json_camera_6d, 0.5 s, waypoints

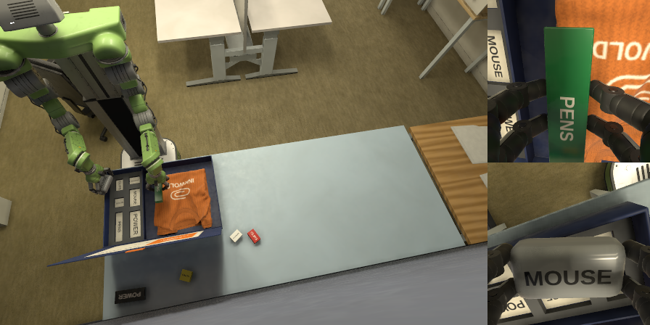R -740 109 1402, -1 50 87, 13 -86 49, 95, tips 18 -56 147, 18 55 147, -18 55 146, -18 -56 147. L -449 124 1390, -17 49 85, 97 -7 24, 31, tips 18 23 146, 18 -24 146, -18 -24 146, -18 23 146. Base. Camera 1459, 2 -42 -91
{"right": {"position": [-0.740, 0.109, 1.402], "rotation": [-0.991, -0.123, 0.054, 0.134, -0.859, 0.495], "gripper": 0.095, "thumb": [0.018, -0.056, 0.147], "index": [0.018, 0.055, 0.147], "middle": [-0.018, 0.055, 0.146], "ring": [-0.018, -0.056, 0.147]}, "left": {"position": [-0.449, 0.124, 1.390], "rotation": [-0.176, -0.868, 0.464, 0.969, -0.070, 0.237], "gripper": 0.031, "thumb": [0.018, 0.023, 0.146], "index": [0.018, -0.024, 0.146], "middle": [-0.018, -0.024, 0.146], "ring": [-0.018, 0.023, 0.146]}, "base": [0.000, 0.000, 0.000]}

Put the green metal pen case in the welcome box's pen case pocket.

{"right": {"position": [-0.620, 0.157, 1.410], "rotation": [-0.982, 0.157, -0.100, -0.185, -0.890, 0.416], "gripper": 0.080, "thumb": [0.018, -0.041, 0.147], "index": [0.018, 0.033, 0.147], "middle": [-0.018, 0.031, 0.146], "ring": [-0.018, -0.032, 0.147]}, "left": {"position": [-0.448, 0.124, 1.390], "rotation": [-0.176, -0.868, 0.463, 0.969, -0.070, 0.238], "gripper": 0.017, "thumb": [0.018, 0.011, 0.143], "index": [0.018, -0.008, 0.141], "middle": [-0.018, -0.008, 0.141], "ring": [-0.018, 0.007, 0.141]}, "base": [0.000, 0.000, 0.000]}
